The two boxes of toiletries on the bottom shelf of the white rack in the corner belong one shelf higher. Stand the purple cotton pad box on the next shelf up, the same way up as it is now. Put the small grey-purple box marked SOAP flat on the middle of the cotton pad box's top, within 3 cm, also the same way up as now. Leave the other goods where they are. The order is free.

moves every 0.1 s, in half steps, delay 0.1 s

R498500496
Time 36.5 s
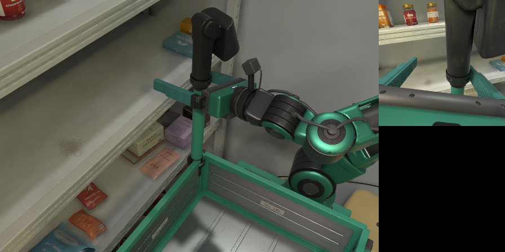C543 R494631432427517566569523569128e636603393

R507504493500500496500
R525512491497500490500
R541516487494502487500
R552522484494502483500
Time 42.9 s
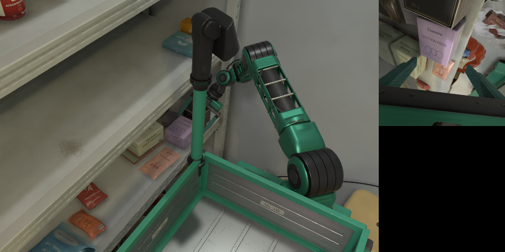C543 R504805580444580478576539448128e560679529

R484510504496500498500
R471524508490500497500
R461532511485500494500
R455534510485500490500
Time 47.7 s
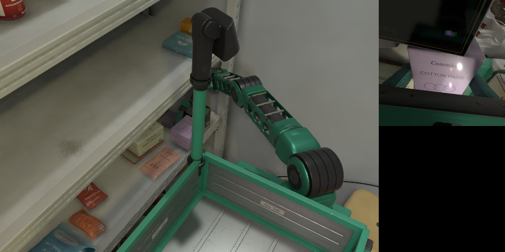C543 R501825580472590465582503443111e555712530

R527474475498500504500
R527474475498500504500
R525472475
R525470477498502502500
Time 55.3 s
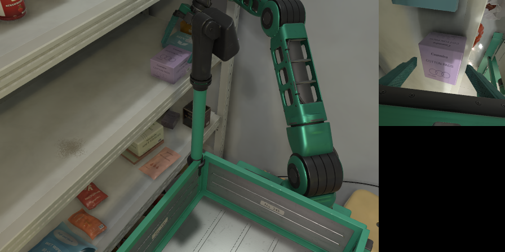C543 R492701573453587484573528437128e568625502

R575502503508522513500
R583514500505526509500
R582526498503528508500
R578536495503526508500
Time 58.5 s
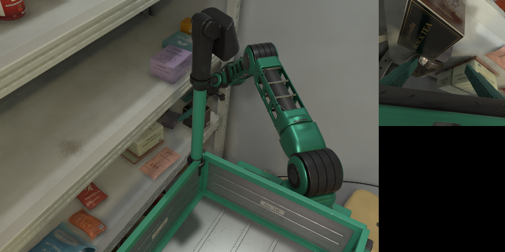C543 R494807609440578517482508402124e562680530

hold
hold
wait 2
R500496500
hold
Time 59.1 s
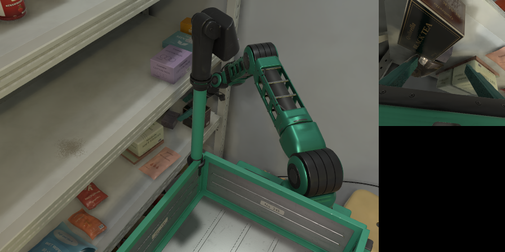C543 R495807609440578518482508402124e562680530

hold
hold
R489510505500502498500
R479520513498504498500
R475526513498504498500
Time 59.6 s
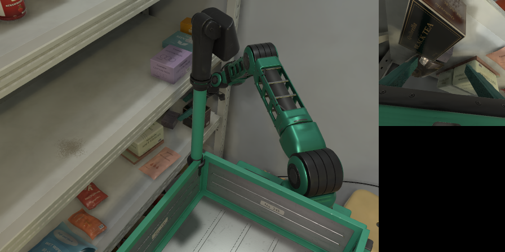C543 R493808611440578518481508402124e561683530

R478528515498504496500
R475530513498504496500
R477532513498506498500
R479534513498506498500
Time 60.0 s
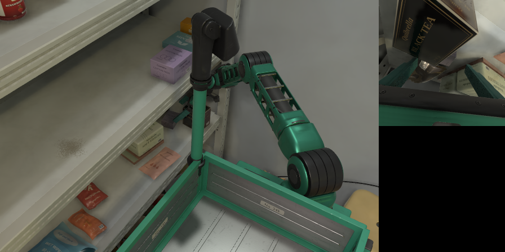C543 R488815614442580518478506403124e558693531

R481532508496506497500
R481532506496506497500
R482530504496506497500
R482530502495508495500
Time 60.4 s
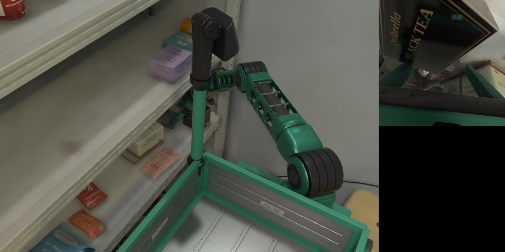C543 R484823617445582517474503403124e555703531

R484528500495508493500
R485526496495508493500
R491520495495508493500
R493510495
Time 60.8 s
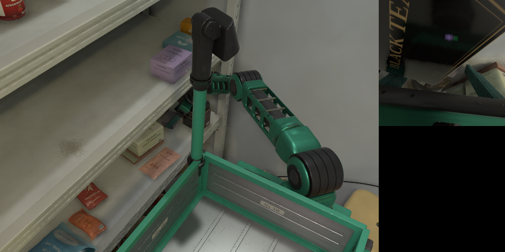C543 R481829617450585517469500405124e552710529

hold
hold
R500496496500500500495
hold
hold
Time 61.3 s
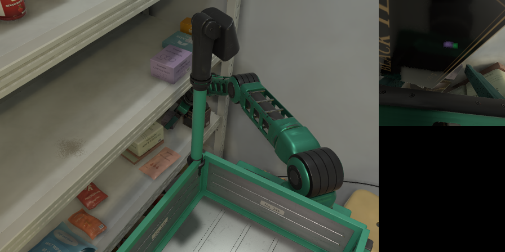C543 R481830617451586516468500405124e551711529

R500498496502500500495
hold
R500498496500500500495
hold
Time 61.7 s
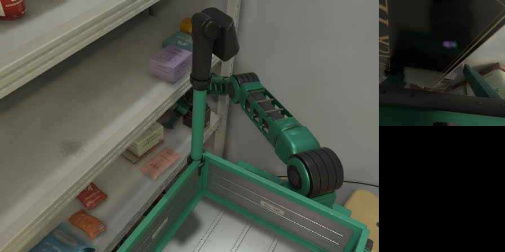C543 R481830617451586517468500405110e551711529

R500496496500500500495
hold
R499498494500500500495
hold
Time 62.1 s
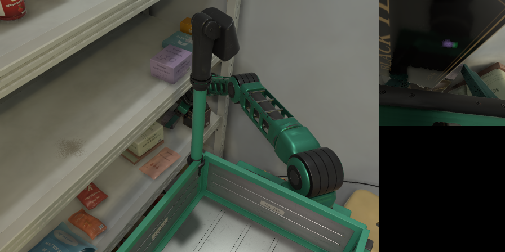C543 R481830617451586517468500405100e551711529

R500498496500500500495
hold
R500496496500500500495
hold
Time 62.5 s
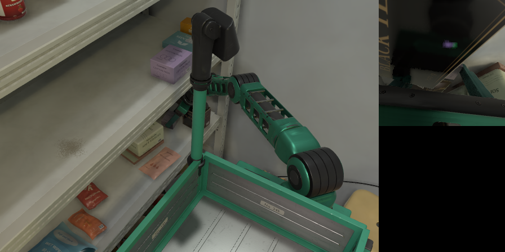C543 R481830617451586517467500405092e551711529

R500496496500500500495
hold
R500496496500500500495
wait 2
R499486492502498504500
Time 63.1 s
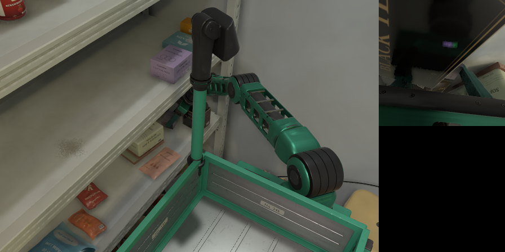C543 R481830617451586516467499405091e551711529

R501474488503494506500
R500464482503492510500
R497462478503492512500
R497462476503492512500
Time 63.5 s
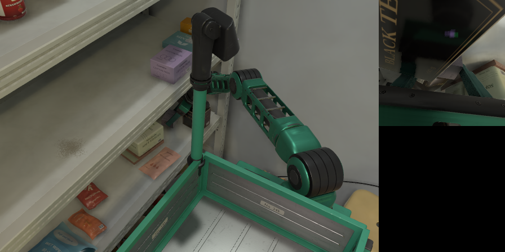C543 R481825615446583516471500404091e554702530

R499464474501492510500
R503466471501492510500
R505466471501492508500
R507468473501494508500
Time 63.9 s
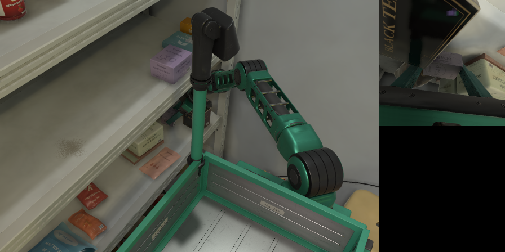C543 R481818610439578515477500403091e557694531

R509466473501496506500
R511470473500496504500
R511468473500496504500
R515466470500496504500
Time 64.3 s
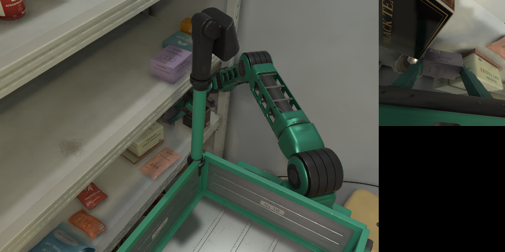C543 R483812604436576513480500402091e559685530

R518464466
R522460463502496502500
R527452458
R534444452500498500500
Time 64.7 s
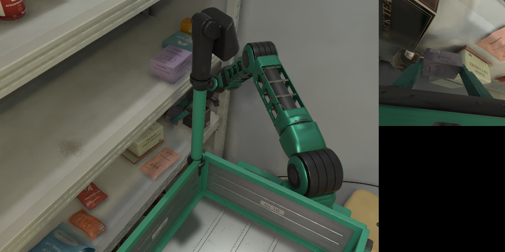C543 R487804597434574513482501402091e562672528

R540436447500498498500
R547432442
R549428442498500496500e521428473
R551426441497500494500
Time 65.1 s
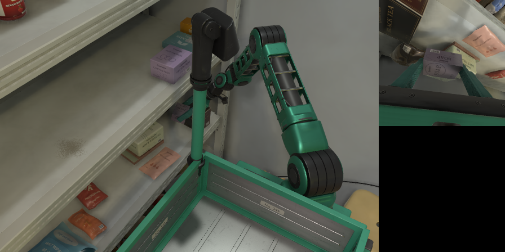C543 R497790586435575513482501402091e565652521

R548428444499500494500
R548428448499502494500
R548426450497504494500
R550420450497504492500
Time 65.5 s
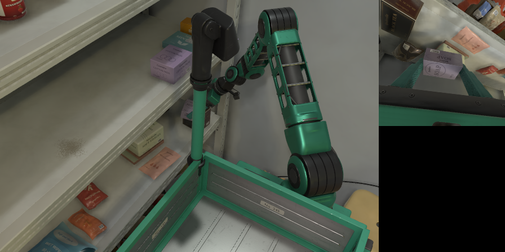C543 R507775574438577513481502402091e568634510

R550416448497504492500
R544414450499504494500
R543412455499506494500
R535408457497506494500
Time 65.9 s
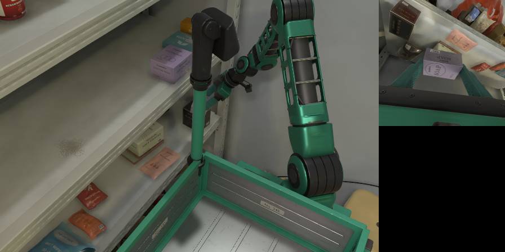C543 R518757563442580515477502403091e573615493

R526408463497506494500
R520402469499508494500
R513394472500508496500
R503392477500508496500
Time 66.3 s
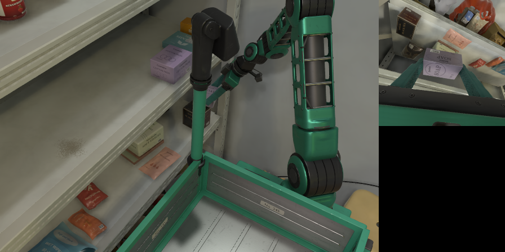C543 R524737556446583518471502404091e577602473

R494392483500508496500
R483388490500508498500
R473396497498508498500
R456400505498510498500
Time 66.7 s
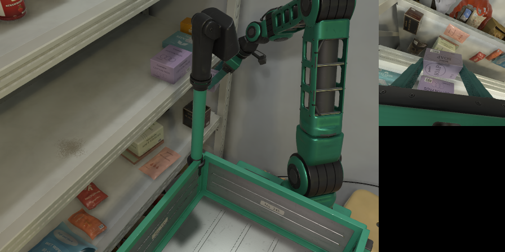C543 R522714553450584520466502406091e580595457

R443410513500510498500
R440428519500508500500
R440448521500506500500e477512529
R444466521500506500500
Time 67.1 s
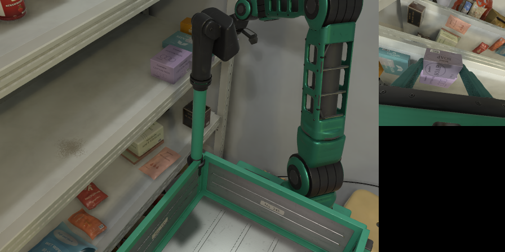C543 R511697557452585522460501409091e577594453

R444478519500504500500
R444486523500504500500
R439492526498504500500
R439496526498504500500
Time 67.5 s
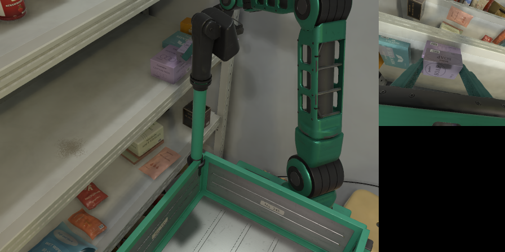C543 R499693561453585523457501410091e572596459

R439500528
R444502523500502500500
R454502520500504500500
R471500510
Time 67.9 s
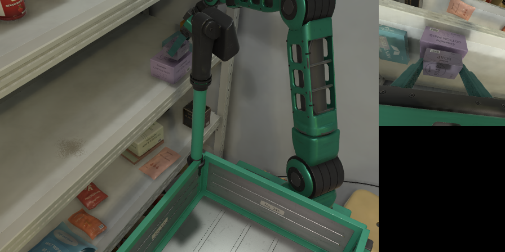C543 R487693567454586523455500411091e566600466

R490498501
hold
hold
R498508502500500502500
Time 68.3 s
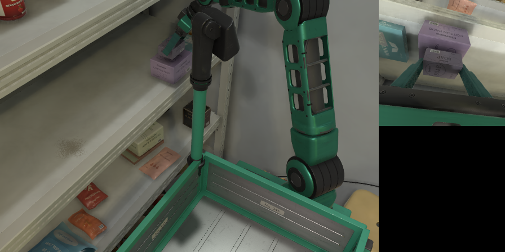C543 R485693568454586523454500411091e566600466

R497518506503500506500
R498520504
R498512498
hold
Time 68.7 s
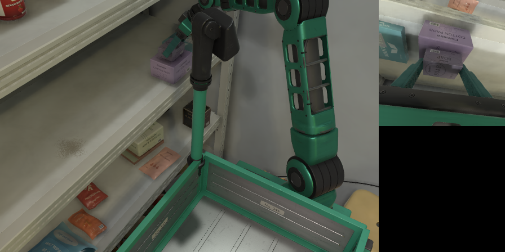C543 R485697569452584524454499411091e566601468

R498500498
R500498498
hold
R498498498500500500528
hold
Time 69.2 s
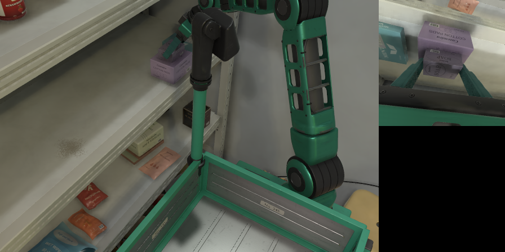C543 R485697569452584524454499411091e565601468

hold
hold
hold
hold
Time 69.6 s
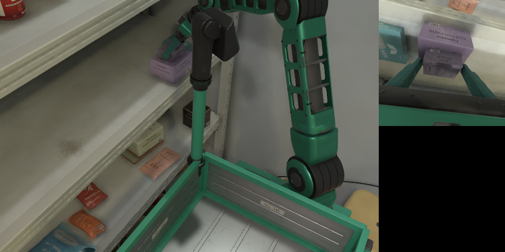C543 R485697570452584524454499411119e565601468

R502498496
R509482493
R521466487
R536456480
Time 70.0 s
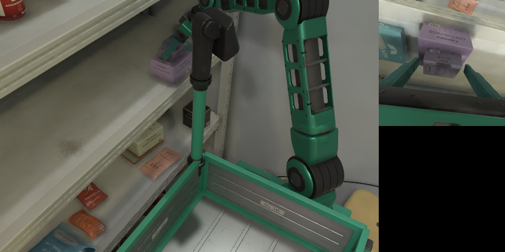C543 R486695569452584524454499411119e567600466

R553460473
R573478471
R586500465
R588512465
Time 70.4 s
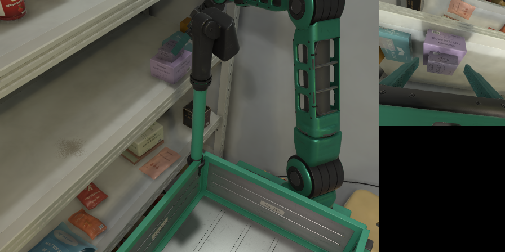C543 R500689563452584525454500411119e575595456

R585514468
R571512473
R550508480
R525504487
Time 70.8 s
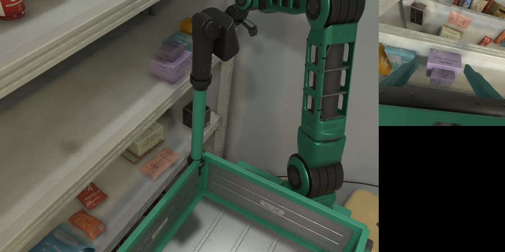C543 R516692557452584525454500411119e581592449

R507502493
hold
hold
hold
hold
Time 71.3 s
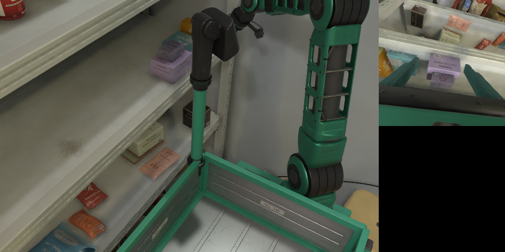C543 R519692556452584524454499411119e581592449

hold
R496500498
hold
hold
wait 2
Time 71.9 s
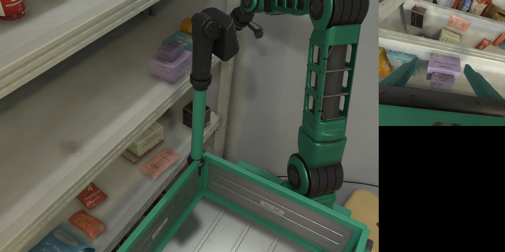C543 R518693556452584524454499411119e581592449

hold
hold
hold
hold
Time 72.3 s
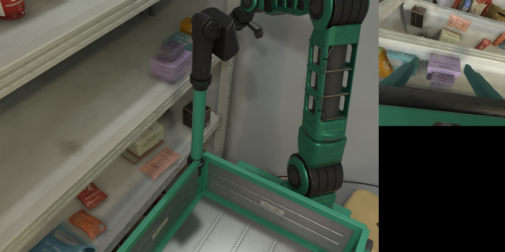C543 R518693556452584524454499411119e581592449

hold
hold
hold
hold
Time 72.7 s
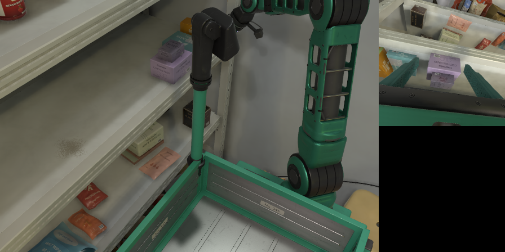C543 R518693556452584524454499411119e581592449

done
